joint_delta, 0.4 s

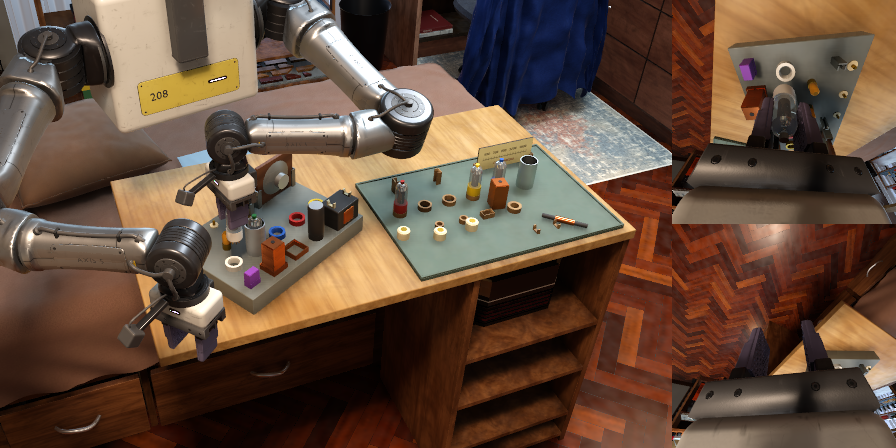R joints 75 40 -75 90 78 -95 108, 579 -237 979, 0 0 -100, -87 -49 0, 42. L joints 74 12 -91 125 75 -96 24, 304 -31 951, 0 0 -100, -100 -4 0, 27. Torso joints 346. Base. Camera 1344 -492 1829, -65 43 -62, 54 84 1

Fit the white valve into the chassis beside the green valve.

R499500500500499501501500 L465494461475444527489474 T501
